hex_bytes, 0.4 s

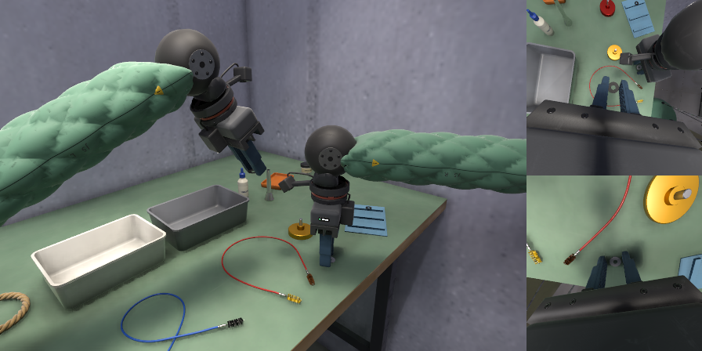R 109 375 531, 0 100 0, 31 0 95, 28. L -24 194 548, 39 86 33, 65 0 -76, 19. Camera 387, -1 36 93, 100 4 0

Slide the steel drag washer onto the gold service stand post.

8007FD804800800803D368068048047FF800802D86
